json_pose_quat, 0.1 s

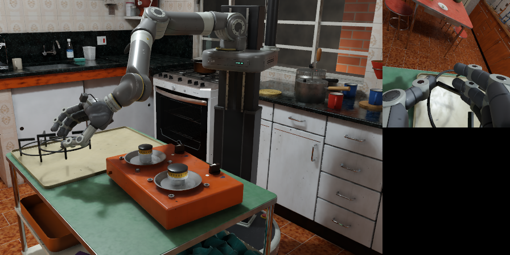R 867 -231 157, 53 -65 -55, -47 -76 45, 29, tips 0 -31 175, 30 22 175, 0 21 175, -30 41 179. Base. Camera 1651 640 545, -84 -44 -31, -47 88 1
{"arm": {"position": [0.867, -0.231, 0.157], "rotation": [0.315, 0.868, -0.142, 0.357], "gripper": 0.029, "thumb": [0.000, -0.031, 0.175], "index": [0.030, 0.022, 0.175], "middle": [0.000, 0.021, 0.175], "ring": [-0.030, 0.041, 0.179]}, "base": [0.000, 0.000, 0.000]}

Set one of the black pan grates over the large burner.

{"arm": {"position": [0.862, -0.190, 0.184], "rotation": [0.304, 0.873, -0.101, 0.367], "gripper": 0.014, "thumb": [0.000, -0.016, 0.171], "ring": [-0.030, 0.017, 0.174]}}
